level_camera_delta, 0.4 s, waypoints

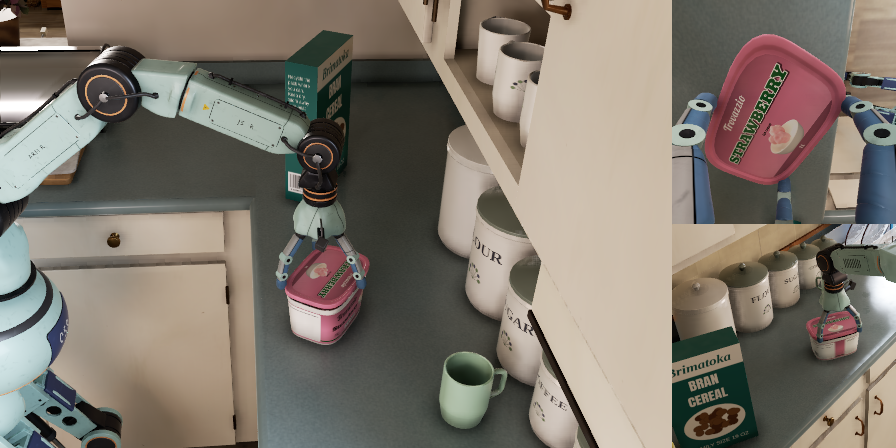R -4 862 1140, 0 100 -2, -89 1 45, 142, tips 0 -86 145, 66 37 146, -66 38 146. Camera 971, 2 56 83, 100 -3 0

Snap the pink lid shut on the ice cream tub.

R500509500500500500486t500509503i495494502m505493502
